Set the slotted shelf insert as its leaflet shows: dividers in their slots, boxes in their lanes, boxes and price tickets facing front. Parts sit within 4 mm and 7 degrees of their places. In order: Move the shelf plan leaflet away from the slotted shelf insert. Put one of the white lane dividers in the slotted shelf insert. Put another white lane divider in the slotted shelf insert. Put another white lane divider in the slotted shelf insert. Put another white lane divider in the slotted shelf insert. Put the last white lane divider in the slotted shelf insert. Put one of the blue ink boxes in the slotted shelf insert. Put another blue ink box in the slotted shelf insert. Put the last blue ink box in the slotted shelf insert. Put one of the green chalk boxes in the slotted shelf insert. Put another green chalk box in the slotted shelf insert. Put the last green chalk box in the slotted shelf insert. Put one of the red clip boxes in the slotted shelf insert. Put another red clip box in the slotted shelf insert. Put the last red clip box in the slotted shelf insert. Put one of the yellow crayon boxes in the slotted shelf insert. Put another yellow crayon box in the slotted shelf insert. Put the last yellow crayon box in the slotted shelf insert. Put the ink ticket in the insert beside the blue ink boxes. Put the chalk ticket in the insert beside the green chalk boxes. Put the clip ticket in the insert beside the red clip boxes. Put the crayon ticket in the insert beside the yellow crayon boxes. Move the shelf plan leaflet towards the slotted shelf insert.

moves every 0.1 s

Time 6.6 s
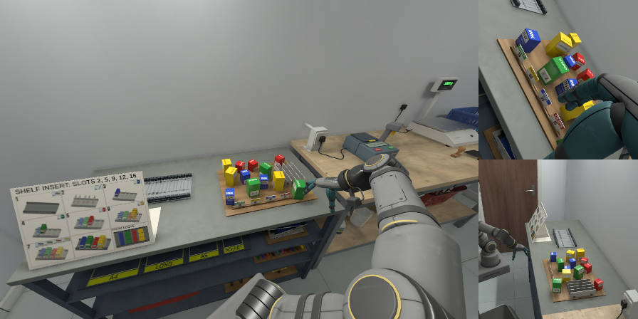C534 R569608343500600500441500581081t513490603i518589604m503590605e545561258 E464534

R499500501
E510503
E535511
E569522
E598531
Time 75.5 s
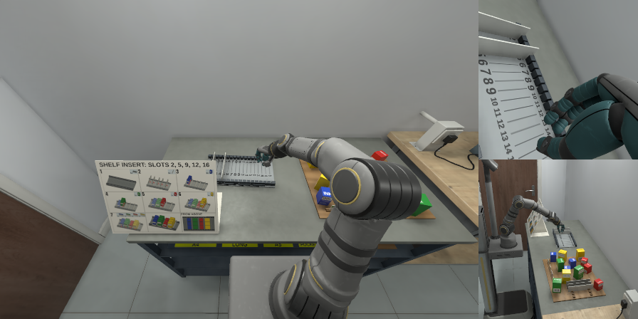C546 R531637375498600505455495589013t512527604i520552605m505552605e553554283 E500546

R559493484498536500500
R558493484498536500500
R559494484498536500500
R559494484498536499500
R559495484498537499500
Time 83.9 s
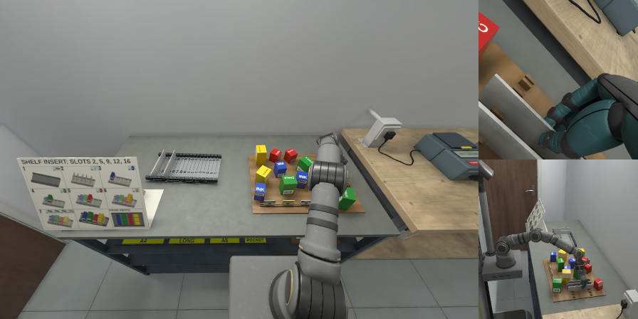C546 R622659385500600500600500501000t513532605i520545605m506545606e561589315 E500546

Rt502519493i498495497m499491496
Rt502519492i498493497m499490495
hold
hold
R500483500t502517493
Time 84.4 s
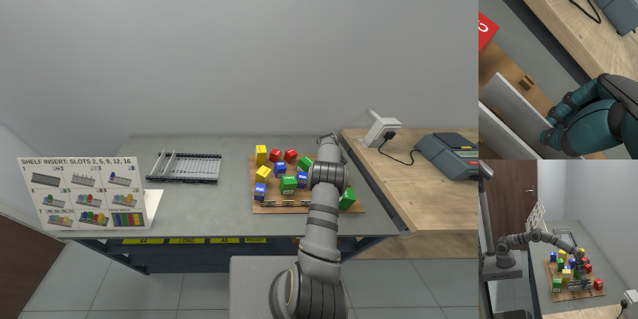C546 R622659384500600500600500501000t513534604i519545605m508544606e561589315 E500546

R498465499500499500500
R487448497500494500500
R473442494500486500500
R456445491500476500500
R444454489500469500500
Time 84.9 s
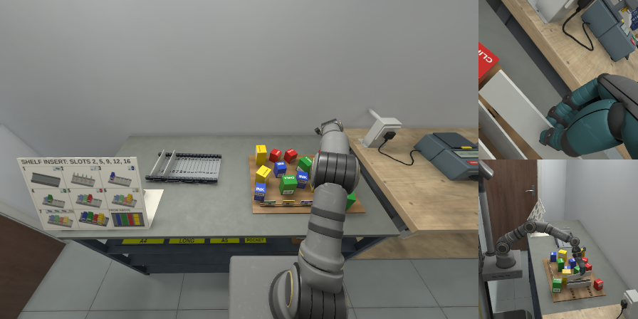C546 R611637382500600501598500521000t513534604i519545605m508544606e555573307 E500546

R435465487499465500500
R432473487499463501500
R431479487499462501500
R432484487499462501500
R432488487500462500500
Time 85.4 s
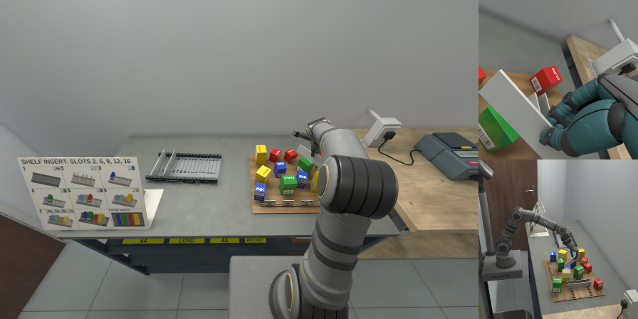C546 R581626377500600500570500571000t513534604i519545605m508544606e547555286 E500546

R432491487500463500500
R432493487500462500500
R432496487499462501500m497489494
R432498487499462501500
R431500487499463501500
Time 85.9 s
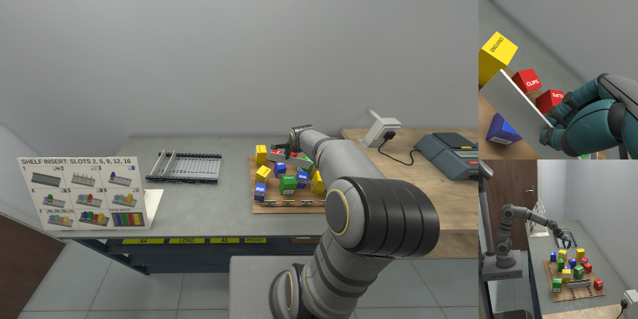C546 R550624370500600500519500598000t513534604i519545605m508544606e544550271 E500546

R431503487500463501500
R432505488500462501500
R432508488500462501500
R432511488499462501500
R431515487499462501500
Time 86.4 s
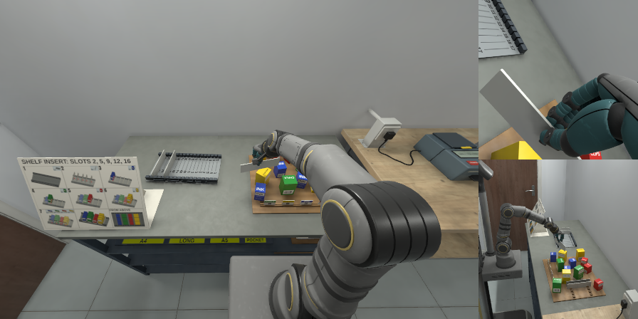C546 R519627364501600500461500592000t513534604i519545605m507544606e542549269 E500546

R431519488500462501500
R432527488500463501500
R435535489500464501500
R447545491500471501500e504517544
R462549493500479501500
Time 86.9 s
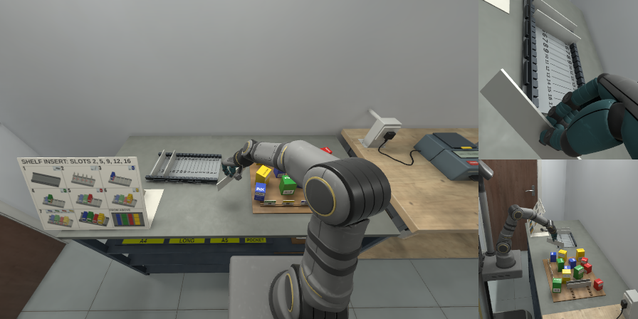C546 R492642359501600500420501560000t513534604i519545605m507544606e542553283 E500546

R480536496500489502500i499494498
R491518499
R498504500500499501500
hold
hold
B500501500
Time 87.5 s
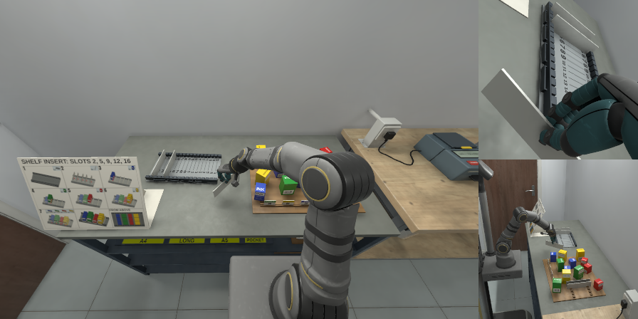C546 R488649358500600500416500555000t514534604i520545605m507544606e543557290 E500546

B502508500
B504523500
B506538500
B508549500
B510554501
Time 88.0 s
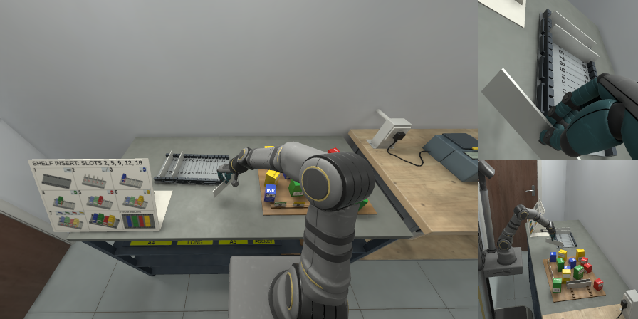C546 R488649358500600500416500555000t514534604i520545605m507544606e543557290 E500546

B510553501
B508546500
B506535500
B503519500
hold
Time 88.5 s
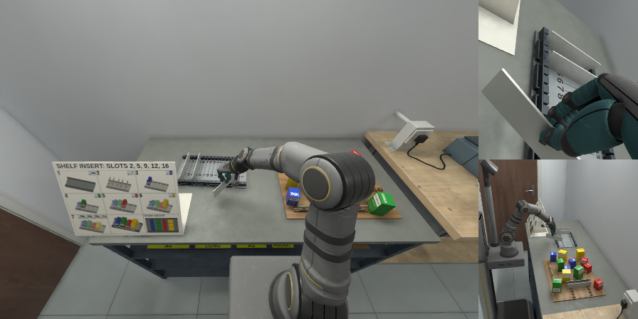C546 R489649358500600500416500555000t514534604i520545605m507544606e545557290 E500546

hold
hold
hold
hold
hold
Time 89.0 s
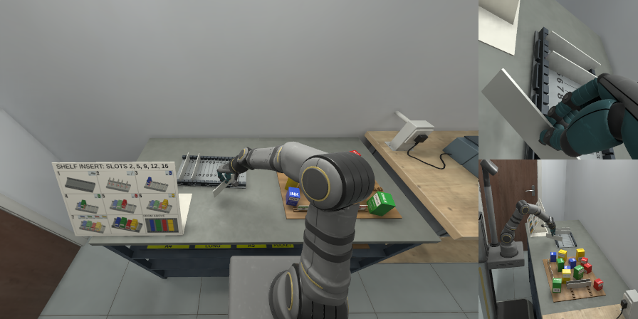C546 R488649358500600500416500555000t514534604i520545605m507544606e543557290 E500546

R486501520501489502500
R471502540501479503500
R461504555502472504500
R460504557502471504500
R464504551502473504500
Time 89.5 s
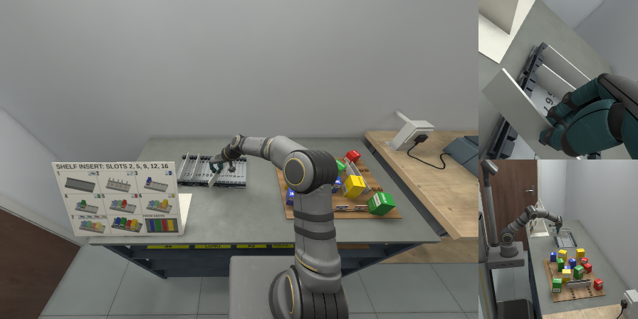C546 R475650374496600501404496527000t514534604i520546605m507544606e540572308 E500546

R469504543501477504500
R479503530501484503500
R490502515
hold
R501499501
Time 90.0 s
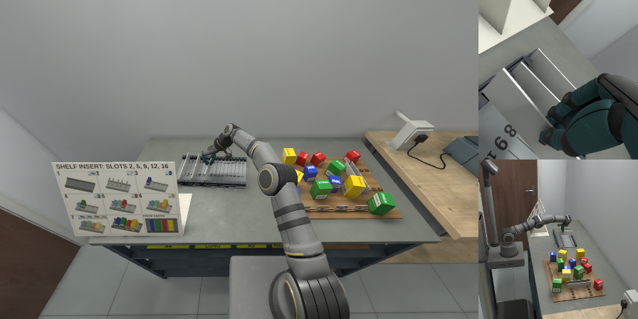C546 R467651386492600500400492505000t514534604i520546605m507544606e530594318 E500546

hold
hold
R501500500501499501500
R503502500502496504500
R504504500502493506500
R505505500502492507500
